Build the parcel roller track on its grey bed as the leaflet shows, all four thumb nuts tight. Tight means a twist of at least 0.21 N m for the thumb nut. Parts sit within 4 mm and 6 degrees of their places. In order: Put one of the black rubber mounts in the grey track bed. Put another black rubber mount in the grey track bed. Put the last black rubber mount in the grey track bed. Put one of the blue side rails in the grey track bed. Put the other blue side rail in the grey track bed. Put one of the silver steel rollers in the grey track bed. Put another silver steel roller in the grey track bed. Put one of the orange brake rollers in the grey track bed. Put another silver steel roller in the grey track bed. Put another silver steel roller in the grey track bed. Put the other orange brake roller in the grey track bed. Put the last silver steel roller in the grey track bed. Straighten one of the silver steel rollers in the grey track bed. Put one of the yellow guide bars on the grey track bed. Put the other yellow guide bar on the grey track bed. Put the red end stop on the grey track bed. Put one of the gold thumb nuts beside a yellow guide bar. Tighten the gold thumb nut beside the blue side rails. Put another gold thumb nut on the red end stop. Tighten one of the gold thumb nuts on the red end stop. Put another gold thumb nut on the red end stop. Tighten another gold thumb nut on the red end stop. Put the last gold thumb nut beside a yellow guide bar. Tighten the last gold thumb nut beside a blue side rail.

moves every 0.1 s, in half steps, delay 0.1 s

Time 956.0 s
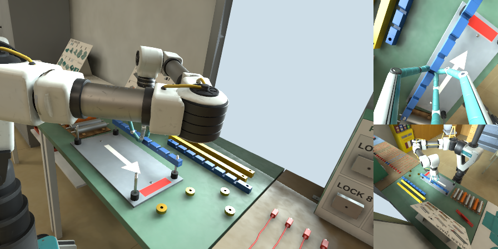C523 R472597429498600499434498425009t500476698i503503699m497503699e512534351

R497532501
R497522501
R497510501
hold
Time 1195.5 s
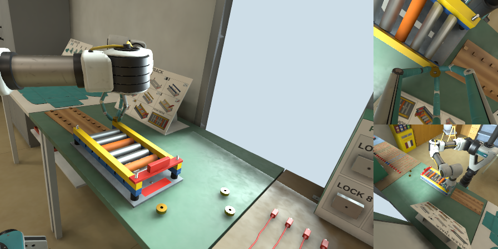C523 R438591462500600500421500562022t500480698i516506698m488511698e469523378

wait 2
Rt501519494i472494490
Rt501518495i475491491m515475490
Rt500509498i487497496m508490496
R498496499t500499500i500500501m500499500
Ri501501500m499500500
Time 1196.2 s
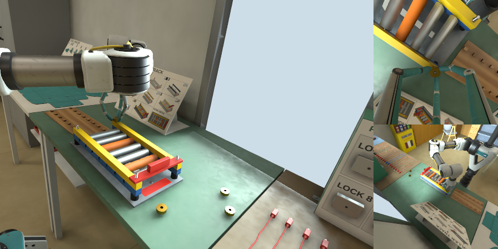C523 R438591462500600500419500558024t500480698i516507699m488512698e469523378

Rt500498500m498499500
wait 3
R497496501t500501500
R497494501t500503500
R497492501m501497499
R497488501
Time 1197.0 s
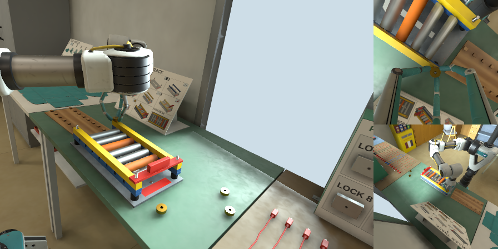C523 R438591461500600500419500559027t500479698i518508699m485512698e469523378

R497486501t500502499
R497486501
Rt500502499
Rm501500500
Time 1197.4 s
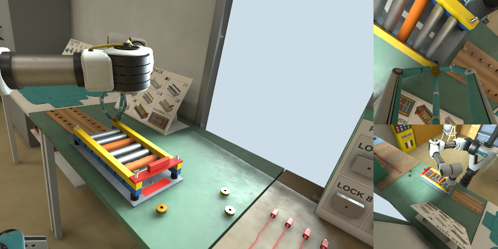C523 R438589462500600500419500559025t500480698i517508699m486510697e469522378

Rt500499501i503502500m497502501
Rt500497502i503503501m495502502
Rt500496502i503503501m495502502
hold
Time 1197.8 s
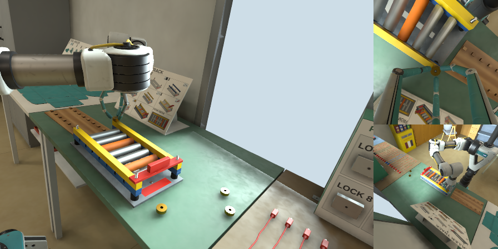C523 R438589462500600500419500559031t500478699i520510699m482511699e469522378

R497488501t500493500i505504500m493503500
R498472499500498500500i505504500
R513464489500484500500
R533468476500464500500
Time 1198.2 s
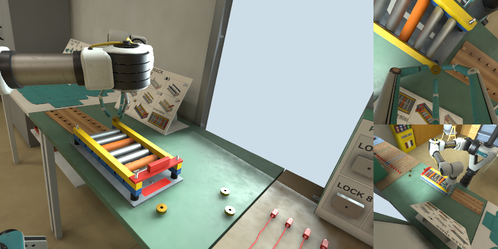C523 R439585461500600500417500556045t500471699i525514699m475514699e469520378

R562478458500438500500
R585486444500416500500
R599492436500402500500
R603494434499396497500
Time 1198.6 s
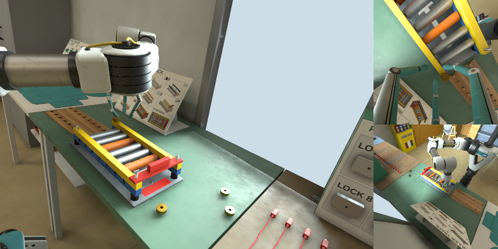C523 R453583452499600500401499514045t500471699i525515699m475515699e472521366

R606496433499394497500
R604498432499394497500
R604500432498394499500
R604500432498394499500
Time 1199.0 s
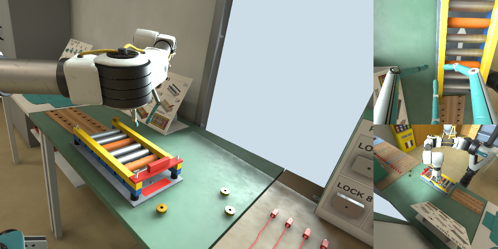C523 R472583439500600500413500451045t500471699i525515699m475515699e474523352

R606502433498392499500e501502436
R606502433501392498500
R606504433501392498500
R604504432501394498500
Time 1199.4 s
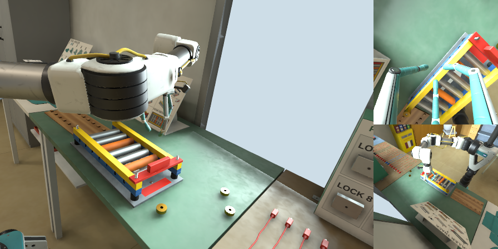C523 R491583427500600500461500408045t500471699i525515699m475515699e474524340

R604506432498394499500
R604506432499394497500
R604508432499394497500
R606510433501394498500
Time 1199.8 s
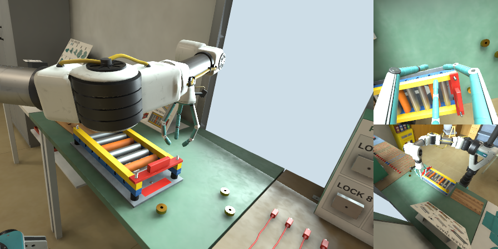C523 R510585414500600500525500403045t500471699i525515699m475514699e473526334

R606512433500394500500
R603514434498394499500
R603516434499394497500
R603518434499394497500
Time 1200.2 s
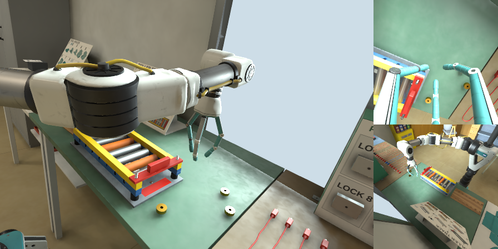C523 R529588402499600500579500438045t500471699i525515699m475514699e473527333

R598522435501400498500
R588526443499408497500
R567528454499428497500
R545528469499450497500
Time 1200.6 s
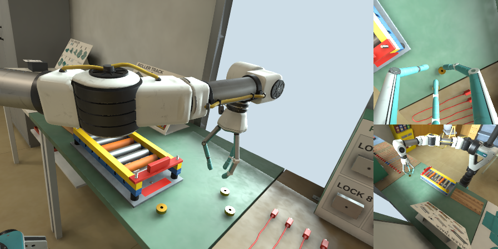C523 R546593391499600500600501490045t500471699i525515699m475514699e474528337

R524522484499472497500
hold
hold
hold
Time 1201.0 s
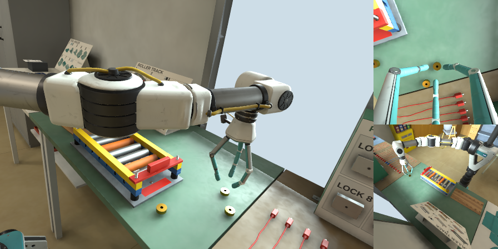C523 R549596389500600500600500502045t500471699i525515699m475514699e474529339

hold
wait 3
R496500500
R499516502
R501536505
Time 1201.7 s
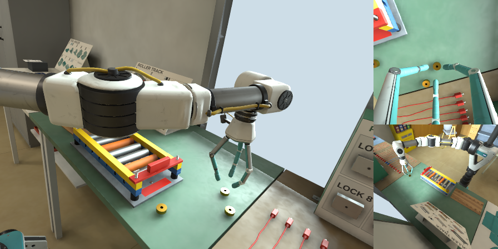C523 R549597389500600500600500502045t500471699i525515699m475514699e474530338

R501548505
R498550503
R497542501
R496536500
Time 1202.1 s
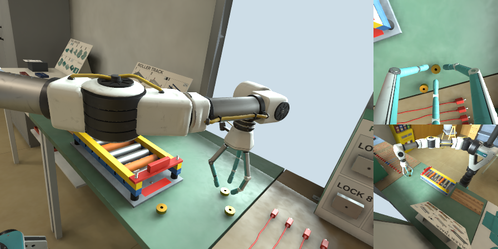C523 R550605389500600500600500502045t500471699i525515699m475514699e474534340

R496520500
R496508500
hold
Rt500502500i498499500m502499500
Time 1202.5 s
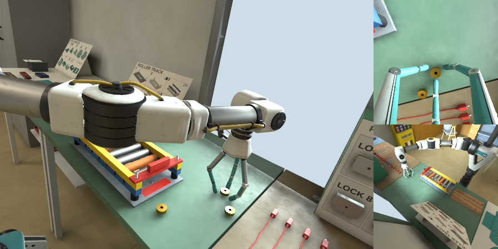C523 R550609389500600500600500502045t500471699i525515699m475514699e474535340

Rt500505500i496497500m504498500
hold
Rt500505500i496498500m504498500
Rt500505500i496498500m504498500
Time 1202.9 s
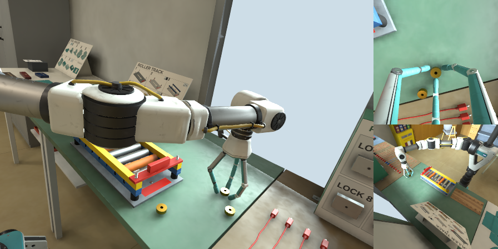C523 R550609389500600500600500502035t500476699i521512699m479512699e474535340

Ri496498500m504498500
Rt500505500i496498500m504498500
Rt500505500i496498500m504498500
Rt500499500i500499500m504498500
Rt500502499i497498499m502498499
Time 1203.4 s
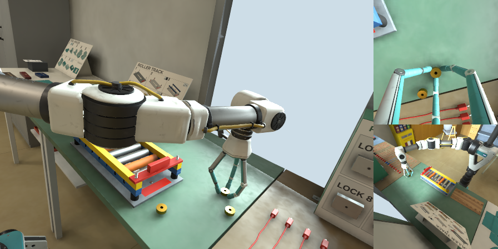C523 R550609389500600500600500502026t500482700i517510700m483510700e474535340

Rt500507498i492495497m507495497
Rt500510497i489494496m508495497
hold
Rt500508498m508495497
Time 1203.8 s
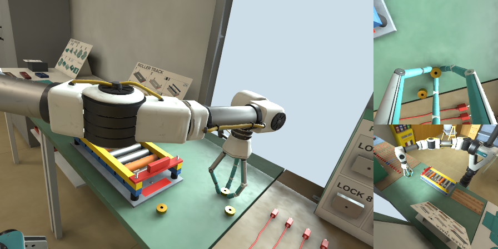C523 R550609389500600500600500502024t500482699i516510699m484510699e474535340

Rt500507498m508494497
Ri491493497
hold
R495496501
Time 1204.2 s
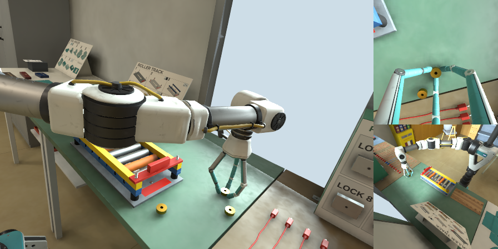C523 R550609389500600500600500502024t500482699i516510699m484510699e474535340

hold
hold
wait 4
R496478500500498500500
R491462499
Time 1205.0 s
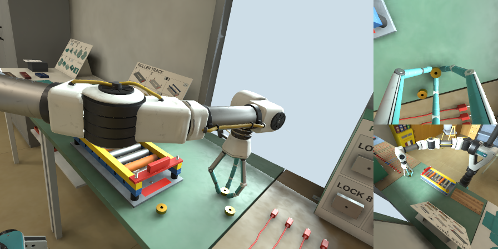C523 R550609389500600500600500502024t500482699i516510699m484510699e474535339

R476446504500492500500
R455442508500484500500
R431438514500474500500
R411436519500466500500e491476445
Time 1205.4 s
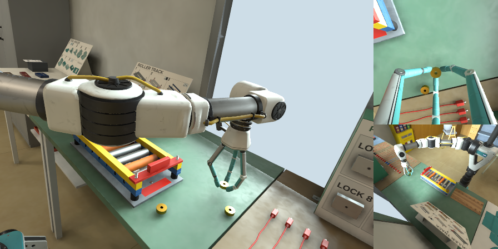C523 R544599391501600500599499511024t500482699i516510699m484510699e473531334

R398436522500460500500
R392438524499458502500t500508498i490492497m510493497
R390444525499458502500t500510497i489491496m511493496
R392450524501458503500i487491495m513492495
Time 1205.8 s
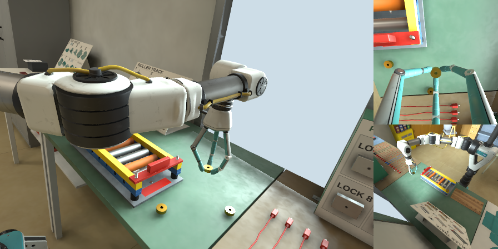C523 R528590395501600500595499533024t500482699i516510699m484509699e471527324

R400458522501460503500
R414470518499466502500
R434482516499474502500t500511497m511492496
R453494512499482502500
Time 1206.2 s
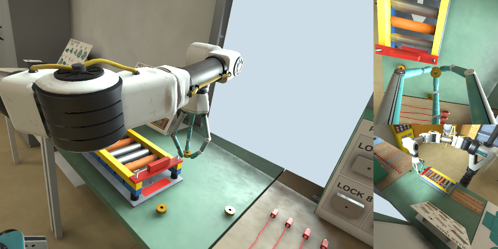C523 R512584399501600500584499554023t500482699i516509699m485509699e470526321

R474498505
hold
R496498500
hold
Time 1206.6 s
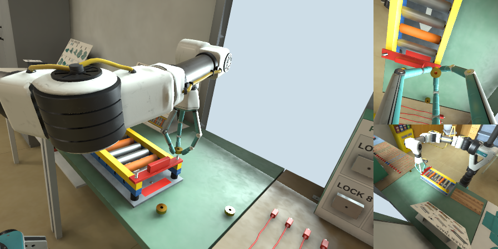C523 R507584400500600500581500558023t500482699i516509699m485509699e470526320

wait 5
R497498501
hold
hold
R499500502
R499502502m511491496
R499506502
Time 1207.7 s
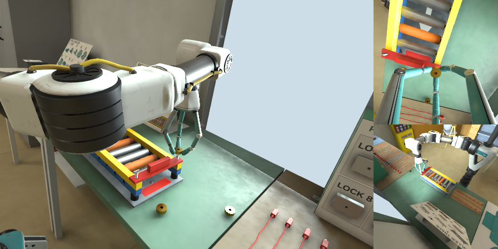C523 R508584400500600500581500558023t500482699i516509699m485509699e470526321

R499506502
R497506501
R497506501
R497508501
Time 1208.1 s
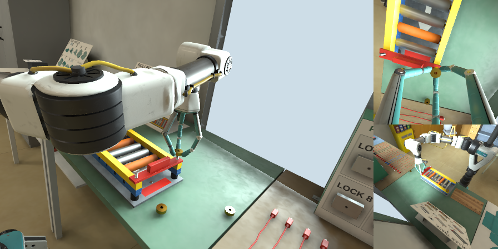C523 R508586400500600500581500558024t500482699i516509699m484509699e470527321

R497508501i488490496
hold
R496500500
hold
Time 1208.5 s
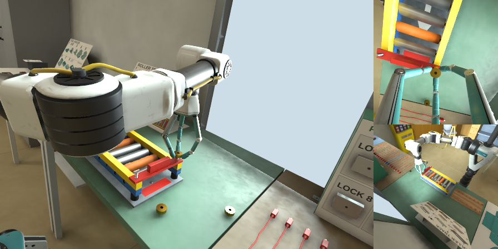C523 R508587400500600500581500558024t500482699i516509699m484509699e470527320

hold
hold
R497500501t500513496i486489494m514490495
R497502501500508500500t500516494i482487492m518488492
R497502501500546500500t500517494i481487492
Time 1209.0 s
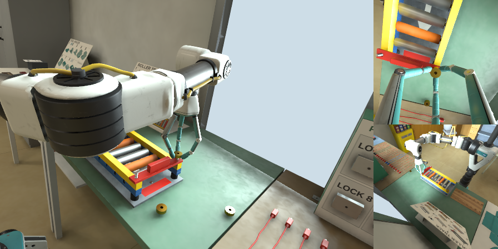C523 R508588400500600500581500558023t500482699i516509699m485509699e470528320

R497500501500592500500
R496498502500624500500m517487493e500498500
R496498502501636498500
R496498502501638498500
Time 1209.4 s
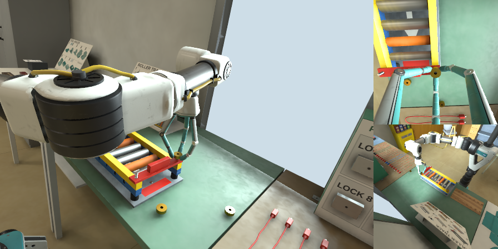C523 R508588400500600500600500507023t500482699i516509699m485509699e470527320

R496498502501638498500
R496498502502638501500
R496498502502638501500e500498500
R496498502500638500500
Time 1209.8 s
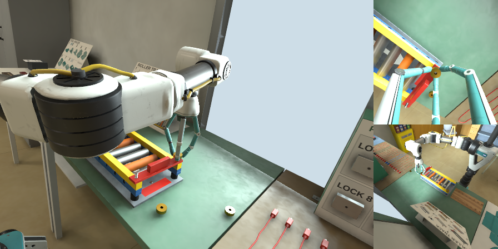C523 R508588400500600500571500429023t500483699i515509699m485509699e470528320

R496498502501638498500
R498498503501638498500
R498498503501638498500
R498498503500638500500
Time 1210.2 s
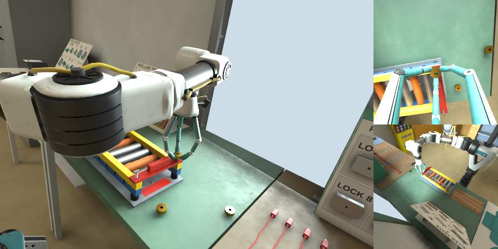C523 R508588400500600500493500400023t500483699i516509699m485509699e470528320

R498498503500638500500e501498503
R499498502500638500500i481486492m517485492
R499498502501640498500
R499498502501640498500
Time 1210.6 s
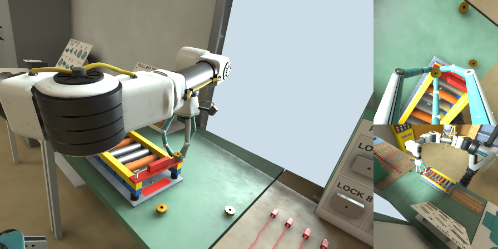C523 R508588400500600500420500439023t500483699i516509699m485509699e470527320

R499498502501638498500
R499498502500638500500e500498500
R499498502500638500500
R499498502501638498500
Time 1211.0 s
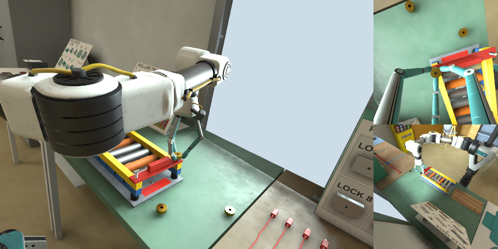C523 R508588400500600500402500520023t500482699i516509699m485509699e470527320

R497498501501638498500
R498498499501640498500
R498498499502640501500
R498498499502638501500e499498497
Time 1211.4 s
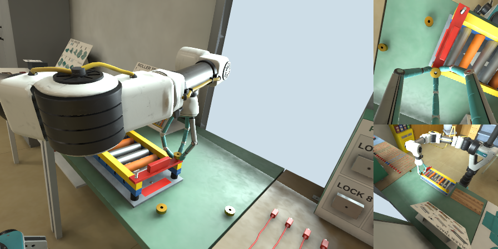C523 R508588400500600500451500587023t500482699i516508699m485509698e470527320

R497498501500630500500
R497498501500590500500
R497498501500546500500
hold
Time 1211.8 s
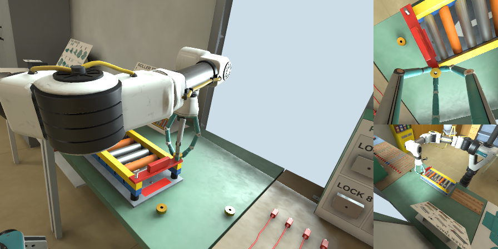C523 R508589400500600500518500598023t500482699i516508699m485509698e470527320

Rt500516495i481488492m516485493
hold
Rt500512496i485491494m512489495
R497496501t500504499i495497499m504497499
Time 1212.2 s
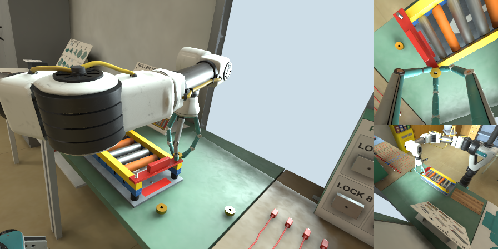C523 R508589400500600500521500598023t500482699i516508699m485508698e470527320

R497494501t500499500i501500500m500501500
R497492501t500499500m499501500
R497490501501492498500t500499500i502501500m499501500
R496490500501452498500t500498500i502501500m498501500
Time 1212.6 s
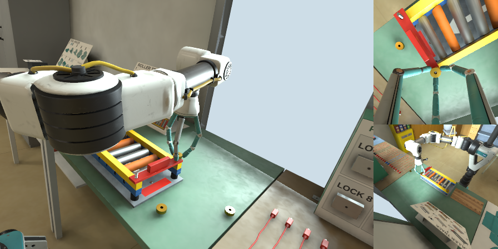C523 R508588400500600500520500598027t500479699i518510699m483510699e470527320

R496492500500406500500
R497496501498374499500
R497498501498362499500i501501500m498501500
R497498501498360499500t500499500e501498503
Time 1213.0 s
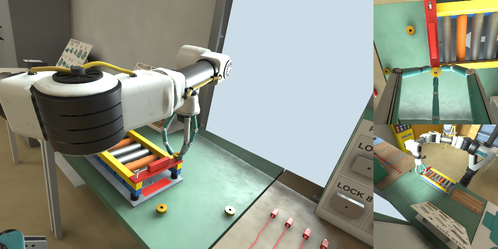C523 R508587400500600500455500589031t500478699i520511699m482511699e470527320

R496498500498358499500i501501500m498501500
R497496501500358500500
R497496501500358500500
R497496501500358500500
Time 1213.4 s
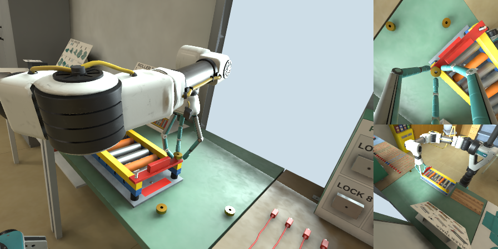C523 R508587400500600500403500523034t500477699i521511700m480512699e470527320

R496498500498358499500e500500500
R496498500498358499500
R497498501500360500500
R497498501500360500500
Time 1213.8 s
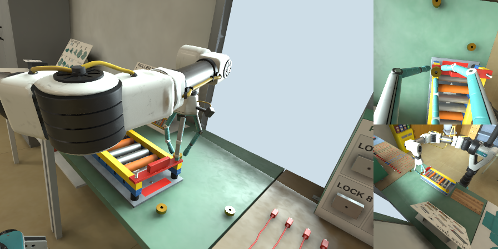C523 R508587400500600500420500440034t500477699i521511700m480512699e470527320

R497498501500358500500
R496496500500358500500e499498497
R496496500500358500500
R498496499500358500500
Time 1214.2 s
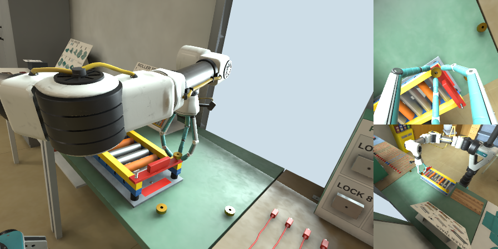C523 R508587400500600500495500400034t500477699i521511700m480512699e470527320

R497498501500358500500
R497496501500360500500
R496498500500360500500
R497498501500358500500e500500500
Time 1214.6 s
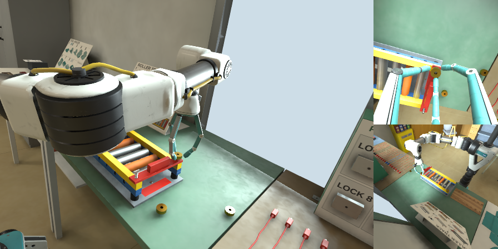C523 R508587400500600500573500432034t500477699i521511700m480512699e470528320

R497498501500358500500
R497496501500358500500
R496496500500358500500
R498498499500358500500
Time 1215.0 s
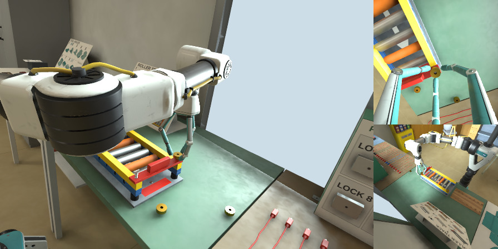C523 R508587400500600500599500513034t500477699i521511700m480512699e470527320

R498496499500366500500t500502500i497499500m502499500e500498500
R497500501500408500500t500504500i495498500m504498500
R497502501501454498500
Rt500504500i496497500m503498500
